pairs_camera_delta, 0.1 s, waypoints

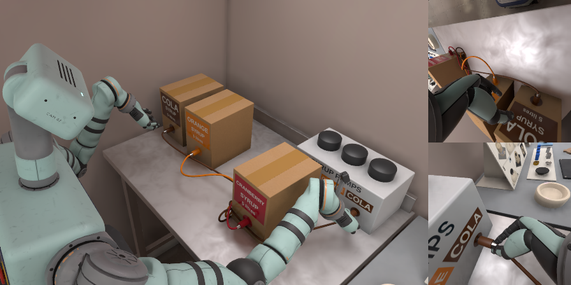R 380 219 1011, 31 13 94, 56 78 -29, 0, tips 10 32 104, 14 44 106, 5 37 56. L -210 -83 1221, 38 -9 92, -56 -82 15, 24, tips 13 -14 105, 13 -65 105, 5 -37 62. Base. Camera 828, 0 -80 -60

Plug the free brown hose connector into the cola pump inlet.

R: position x=+10 y=-8 z=+7 rotation rx=+0.2 ry=+0.1 rz=-0.3 thumb thumb_x=+7 thumb_y=+30 thumb_z=-15 index index_x=+6 index_y=-29 index_z=-18 middle middle_x=+0 middle_y=+0 middle_z=-2 | L: position x=+1 y=+0 z=+2 rotation rx=+0.2 ry=-0.5 rz=+0.5 grip=-1 thumb thumb_x=+1 thumb_y=-1 thumb_z=+0 index index_x=+1 index_y=+1 index_z=+0 middle middle_x=+0 middle_y=+0 middle_z=+0 | base forward=+0 left=+0 turn_left=+0.0
